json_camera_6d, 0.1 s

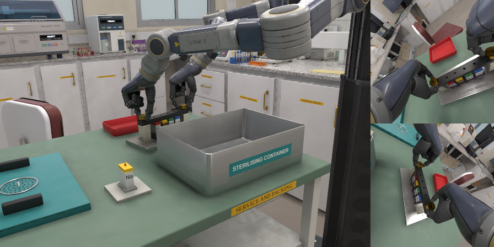R -9 -62 1041, 3 95 30, -100 5 -6, 9, tips 16 30 124, 16 64 125, 7 44 65, -9 41 58, -21 40 53. L -122 -24 936, 3 95 30, 76 17 -63, 8, tips 15 -31 124, 15 -65 125, 6 -44 67, -9 -40 59, -21 -40 54. Base. Camera 347, -3 -95 -30
{"right": {"position": [-0.009, -0.062, 1.041], "rotation": [0.071, 0.300, -0.951, -0.997, 0.052, -0.058], "gripper": 0.009, "thumb": [0.016, 0.030, 0.124], "index": [0.016, 0.064, 0.125], "middle": [0.007, 0.044, 0.065], "ring": [-0.009, 0.041, 0.058], "little": [-0.021, 0.040, 0.053]}, "left": {"position": [-0.122, -0.024, 0.936], "rotation": [0.654, -0.246, 0.716, 0.756, 0.171, -0.632], "gripper": 0.008, "thumb": [0.015, -0.031, 0.124], "index": [0.015, -0.065, 0.125], "middle": [0.006, -0.044, 0.067], "ring": [-0.009, -0.040, 0.059], "little": [-0.021, -0.040, 0.054]}, "base": [0.000, 0.000, 0.000]}

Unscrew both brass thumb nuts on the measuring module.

{"right": {"position": [-0.009, -0.062, 1.042], "rotation": [0.376, 0.267, -0.887, -0.926, 0.139, -0.351], "gripper": 0.000, "thumb": [0.018, 0.053, 0.115], "index": [0.019, 0.042, 0.116], "middle": [0.006, 0.044, 0.064], "ring": [-0.010, 0.042, 0.057], "little": [-0.021, 0.041, 0.052]}, "left": {"position": [-0.122, -0.025, 0.937], "rotation": [0.389, -0.289, 0.875, 0.921, 0.087, -0.380], "gripper": 0.000, "thumb": [0.018, -0.056, 0.115], "index": [0.019, -0.041, 0.116], "middle": [0.006, -0.044, 0.065], "ring": [-0.010, -0.040, 0.058], "little": [-0.021, -0.041, 0.052]}, "base": [0.000, 0.000, 0.000]}
